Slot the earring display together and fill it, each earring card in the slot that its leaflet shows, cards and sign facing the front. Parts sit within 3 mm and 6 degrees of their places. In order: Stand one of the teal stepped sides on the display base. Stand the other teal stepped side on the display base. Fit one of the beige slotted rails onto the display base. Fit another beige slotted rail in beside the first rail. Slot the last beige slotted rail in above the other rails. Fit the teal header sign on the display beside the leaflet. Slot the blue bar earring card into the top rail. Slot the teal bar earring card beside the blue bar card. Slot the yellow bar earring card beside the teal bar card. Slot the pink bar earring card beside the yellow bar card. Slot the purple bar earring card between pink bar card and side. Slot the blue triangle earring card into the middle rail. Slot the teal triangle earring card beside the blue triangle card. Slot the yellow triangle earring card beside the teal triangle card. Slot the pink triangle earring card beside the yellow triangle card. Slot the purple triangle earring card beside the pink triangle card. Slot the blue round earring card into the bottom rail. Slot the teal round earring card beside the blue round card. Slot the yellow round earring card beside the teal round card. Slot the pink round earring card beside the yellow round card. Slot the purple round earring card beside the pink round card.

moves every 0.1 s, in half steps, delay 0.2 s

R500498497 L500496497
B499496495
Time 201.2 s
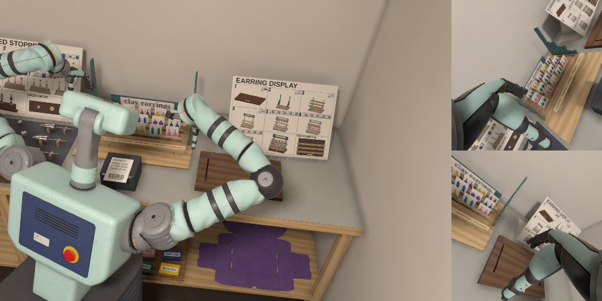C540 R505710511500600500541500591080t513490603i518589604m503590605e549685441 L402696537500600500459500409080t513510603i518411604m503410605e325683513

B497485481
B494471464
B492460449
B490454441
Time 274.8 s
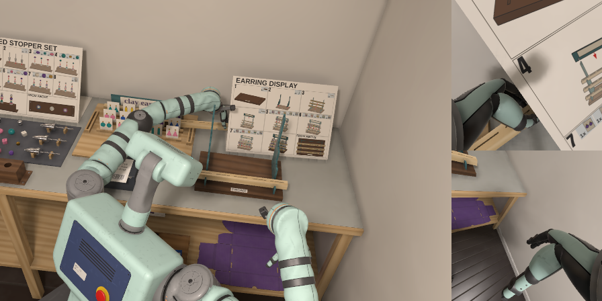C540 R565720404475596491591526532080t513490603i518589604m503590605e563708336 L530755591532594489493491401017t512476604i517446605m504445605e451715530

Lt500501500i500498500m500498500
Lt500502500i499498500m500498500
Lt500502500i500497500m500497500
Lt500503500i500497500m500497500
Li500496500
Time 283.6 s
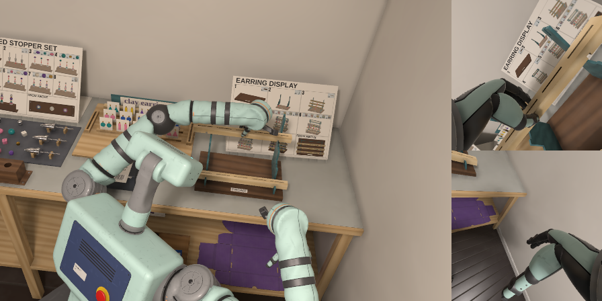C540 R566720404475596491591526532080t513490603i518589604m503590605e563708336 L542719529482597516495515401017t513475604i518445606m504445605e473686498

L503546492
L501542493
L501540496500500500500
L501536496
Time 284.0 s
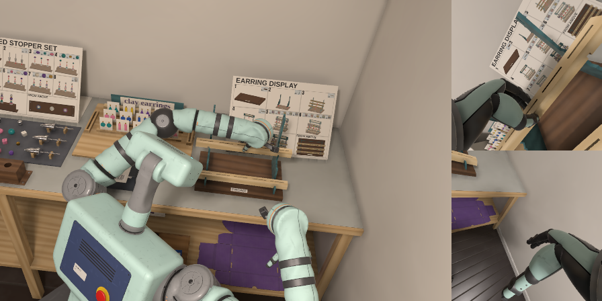C540 R565720404475596491591526532080t513490603i518589604m503590605e563708336 L544731528481597516495515401017t513475604i518445606m504445605e475689499

L499530496
L497516497
hold
hold
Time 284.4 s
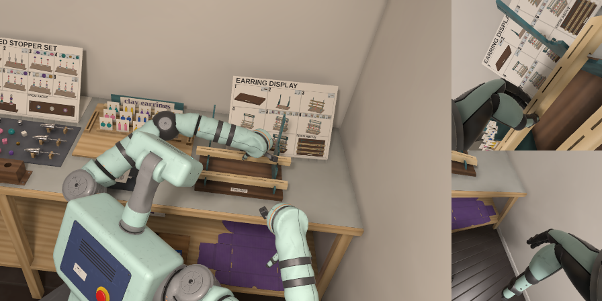C540 R565720404475596491591526532080t513490603i518589604m503590605e563708336 L545738527481597516494515401017t513475604i518445606m504445605e476692499

L496496499
hold
L497502500
L497506500503500500500
hold
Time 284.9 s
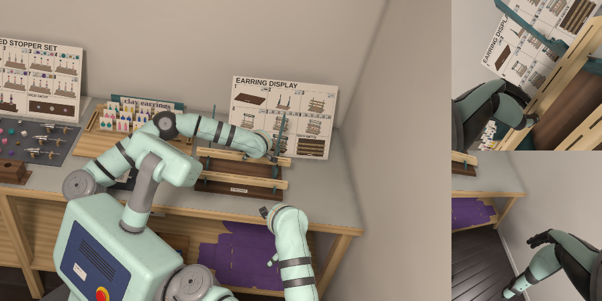C540 R565720404475596491591526532080t513490603i518589604m503590605e563708336 L545738527481597516494515401017t513475604i518445606m504445605e476692500

L496500499
hold
L496500499
hold
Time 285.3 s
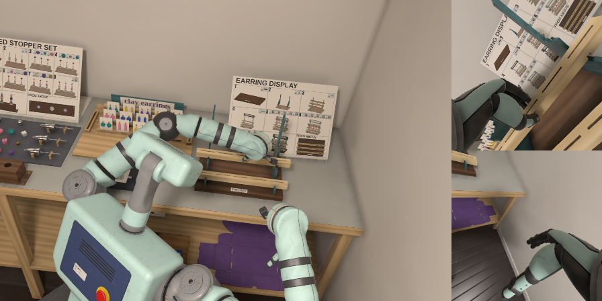C540 R565720404475596491591526532080t513490603i518589604m503590605e563708336 L545739527481597517494517402017t513475604i518445606m504445605e476692500

L497500500
L497500500
L496502499
L496500499
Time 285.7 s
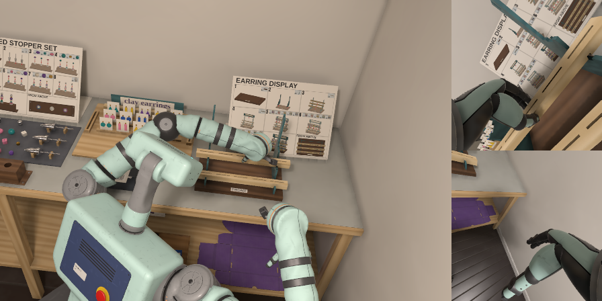C540 R565720404475596491591526532080t513490603i518589604m503590605e563708336 L545740527481597517494517402017t513475604i518445606m504445605e477693500

hold
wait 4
L494496500
hold
hold
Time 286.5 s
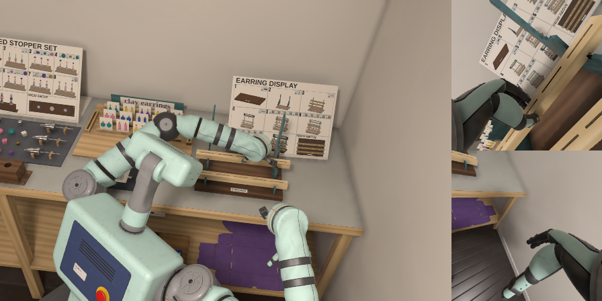C540 R565720404475596491591526532080t513490603i518589604m503590605e563708336 L545741527481597517494517402017t513475604i518445606m504445605e476693500

hold
L497500500
L496502499i499507497
L496500496
L497498494
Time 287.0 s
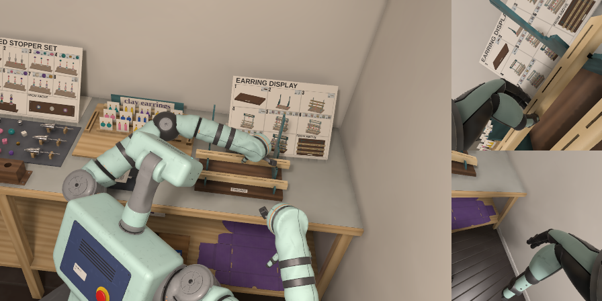C540 R565720404475596491591526532080t513490603i518589604m503590605e563708336 L545742527481597517494517402017t513476604i518446605m504445605e476693500

L496498493
L496498493
hold
L496498496497500500500
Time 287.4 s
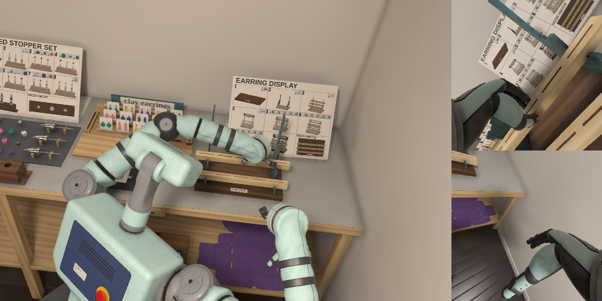C540 R565720404475596491591526532080t513490603i518589604m503590605e563708336 L545742526481597517494517402017t513476604i517446605m503445605e476693500

L496498499494500500500
L497498500490500501500
L497498503487500501500
L497500503486500500500
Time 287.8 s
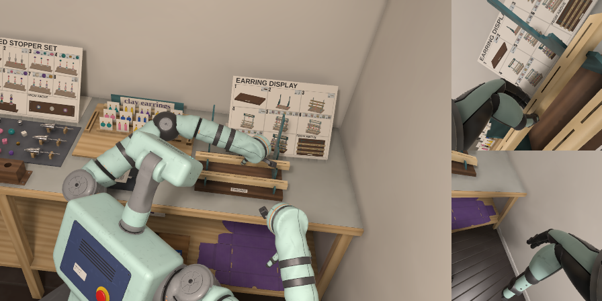C540 R565720404475596491591526532080t513490603i518589604m503590605e563708336 L545742526481597514494514401017t512475604i517445605m503445605e476693500

L497500503489500500500
L496500504494500500500
hold
hold
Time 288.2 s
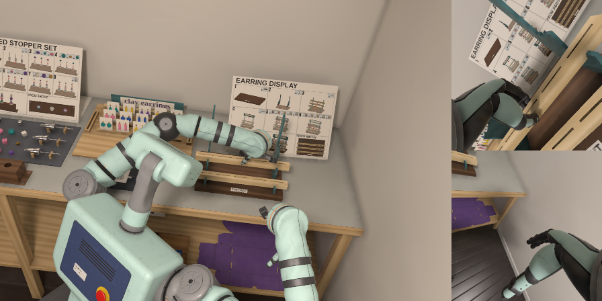C540 R565720404475596491591526532080t513490603i518589604m503590605e563708336 L545743526480598506494505400017t512475604i517445605m503445605e476695502

hold
L497498500t501495499i500503499m500502499
Lt500499500i500500501m500500501
Lt500501500i500499500m500499500
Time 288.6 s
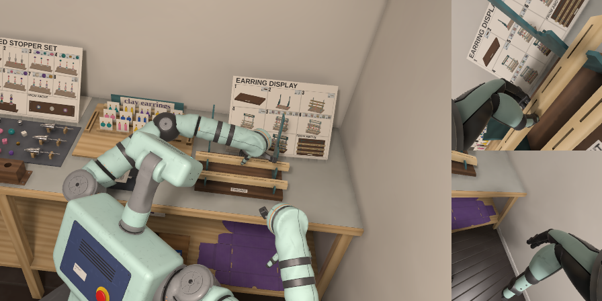C540 R565720404475596491591526532080t513490603i518589604m503590605e563708336 L545743526480598506494504400018t512476604i517445605m503445605e476695502

Lt500502500i500499500m500498500
Lt500502500i500498500m500498500
Lt500503500i500497500m500497500
Lt500503500m500497500
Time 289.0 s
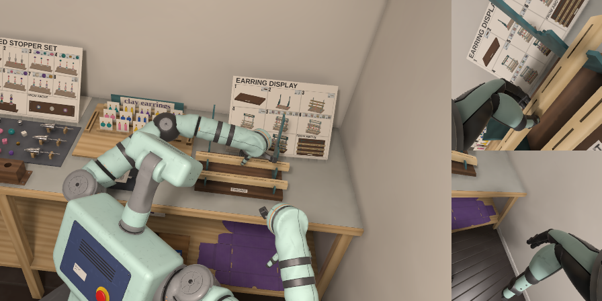C540 R565720404475596491591526532080t513490603i518589604m503590605e563708336 L545743527480598506494504400022t512478605i517444605m503443605e476695502

Lt500503500
Li500499500
Li500499500m500499500
Li500499500
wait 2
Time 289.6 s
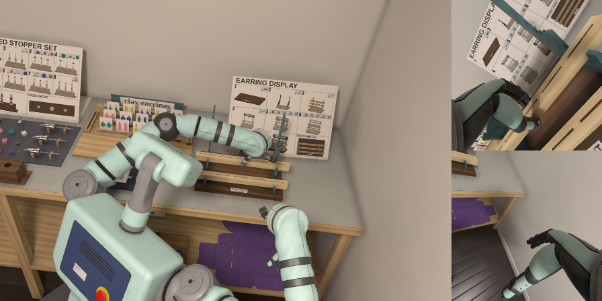C540 R565720404475596491591526532080t513490603i518589604m503590605e563708336 L545743527480598506494505400029t512481605i517440605m503439606e476695502

L496474499
L497450500499502501500
L493430510499500501500
L486416520499496499500
L477406528499488493500
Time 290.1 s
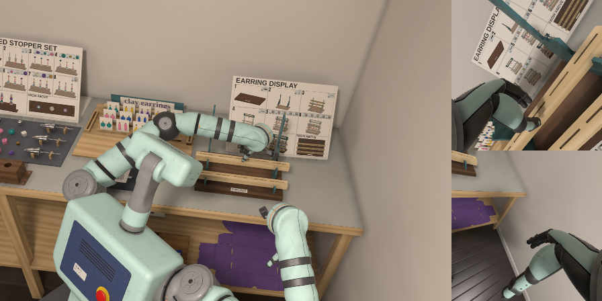C540 R565720404475596491591526532080t513490603i518589604m503590605e563708336 L545734527479598505494504400029t512481605i517440605m503439606e476692500

L470402532499482490500
L460404537499478490500
L453408538499474490500
L443416542499474490500
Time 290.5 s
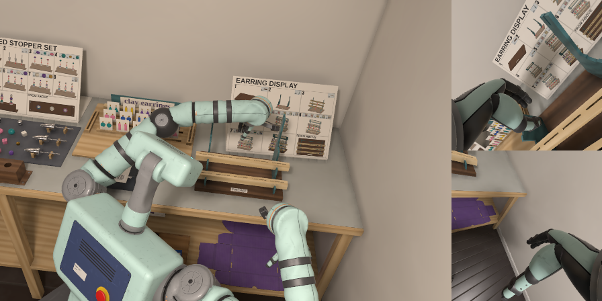C540 R565720404475596491591526532080t513490603i518589604m503590605e563708336 L538711536486599500509502400029t512481605i517440605m503439606e474687497

L435424545499474487500
L425436549499474487500
L416446552499474490500
L409462551499474490500
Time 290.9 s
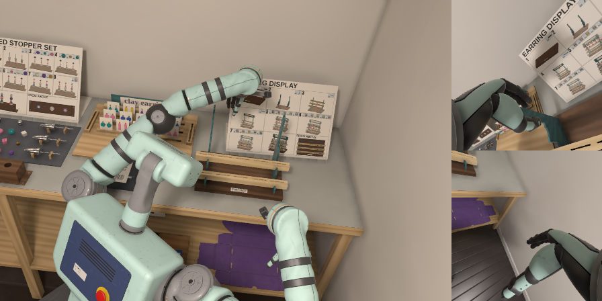C540 R565720404475596491591526532080t513490603i518589604m503590605e563708336 L524695546496600497529498404029t512481605i517440605m503439606e470682498

L405474549497474489500
L402488549497474489500
L402496549497474489500
L401506548497474489500
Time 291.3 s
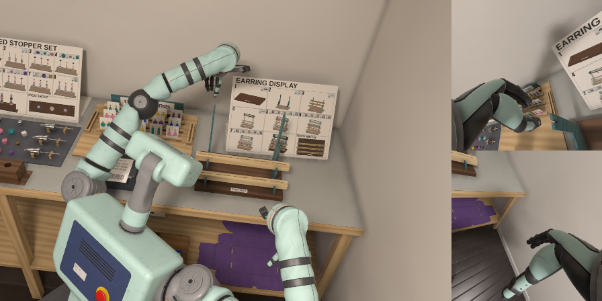C540 R565720404475596491591526532080t513490603i518589604m503590605e563708336 L507691556504600495545494411029t512481605i517440605m503439606e453676507

L401512548497474489500
L402520546497474489500
L404524545497474489500
L404530545497474489500
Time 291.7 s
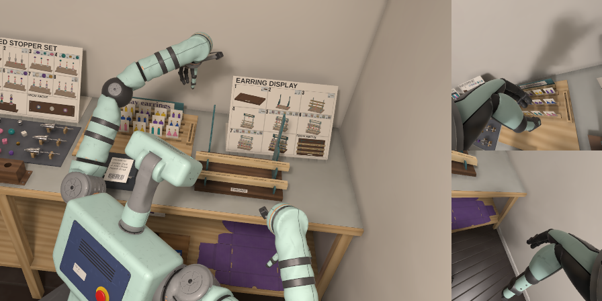C540 R565720404475596491591526532080t513490603i518589604m503590605e563708336 L486694567515599495561487422029t512481605i517440605m503439606e433675514

L407532542497474489500
L408536541497474489500
L408538541499474490500
L409542539497474489500
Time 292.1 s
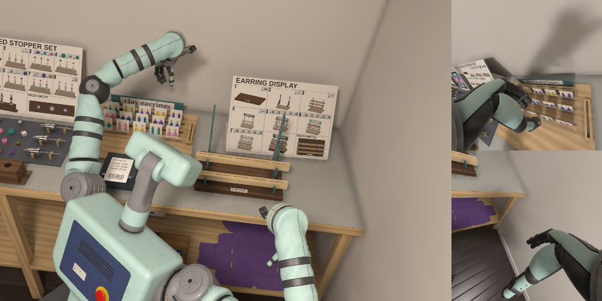C540 R565720404475596491591526532080t513490603i518589604m503590605e563708336 L463703578525597498575479438029t512481605i517440605m503439606e416680519

L411544538496474490500
L412546539496474490500
L415546539499476490500e456546515
L414548538500474489500e458544511
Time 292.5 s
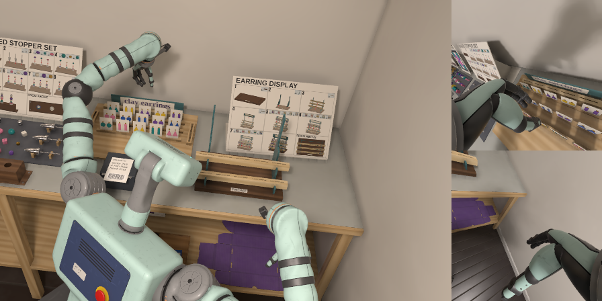C540 R565720404475596491591526532080t513490603i518589604m503590605e563708336 L446712586533594501583471452029t512481605i517440605m503439606e403687522

L414550538497474489500
L416552538497474489500
L418552539499474490500
L418552542499474490500
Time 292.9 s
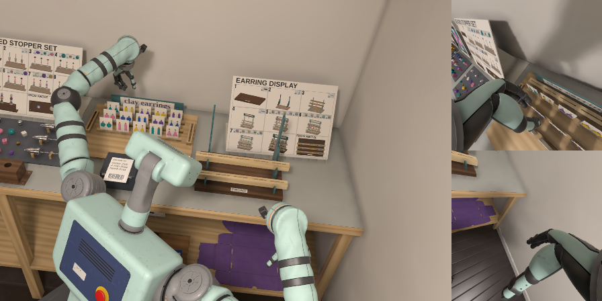C540 R565720404475597491591526532080t513490603i518589604m503590605e563708336 L425726596541591507588462472029t512481605i517440605m503439606e394696523

L422552544500476489500
L425552547500482492500
L429548548501490496500
L445536544501496499500
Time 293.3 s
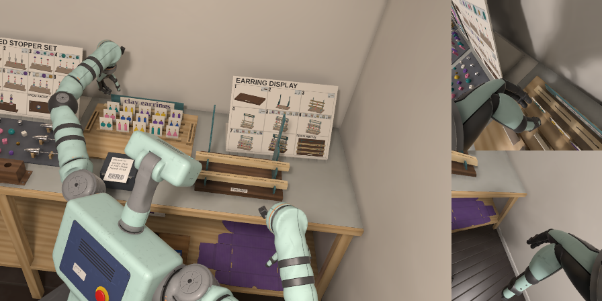C540 R565720404475597491591526532080t513490603i518589604m503590605e563708336 L410736606546588512588456486029t512481605i517440605m503439606e393702525

L463522537
L483508520
L499500504
hold
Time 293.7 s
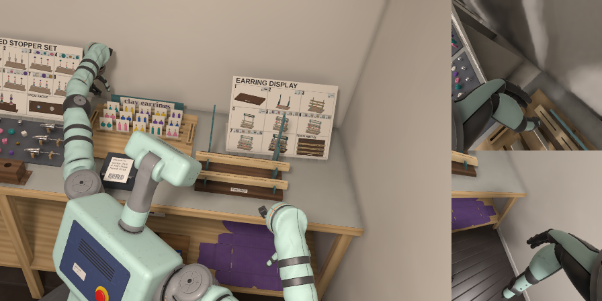C540 R565720405475597491591526532080t513490603i518589604m503590605e563708336 L401743614547588513588455488029t512481605i517440605m503439606e402707530

hold
L500496497
hold
L503508494
